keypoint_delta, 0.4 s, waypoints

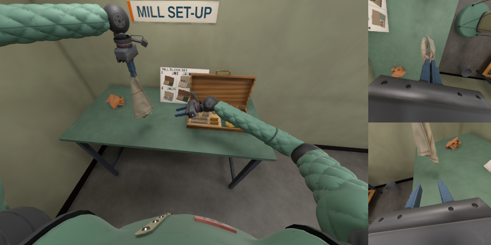R -41 523 564, -91 41 11, 12 1 99, 41. L -250 286 589, 0 100 0, -15 0 -99, 2. Base. Head 3 47. Camera 1586, 0 74 67, 100 0 0

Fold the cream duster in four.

R475505540502480456480484457 L500500500500500505499500496 B500500500 E501499
